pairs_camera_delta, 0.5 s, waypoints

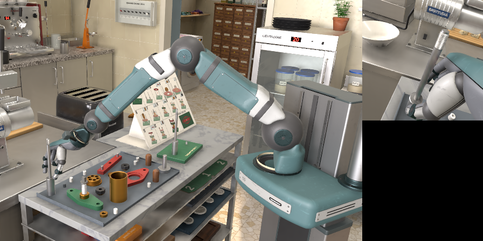R -422 167 1217, -32 95 -1, -76 -25 60, 26, tips 15 18 125, 15 75 126, 6 43 74. Base. Camera 670, 6 -94 -33

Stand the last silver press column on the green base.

position x=-1 y=+20 z=+7 rotation rx=+0.0 ry=+0.0 rz=+0.1 grip=+1 thumb thumb_x=+0 thumb_y=+0 thumb_z=+0 index index_x=-1 index_y=+0 index_z=+0 middle middle_x=+0 middle_y=+0 middle_z=+0 | base forward=+0 left=+0 turn_left=+0.0
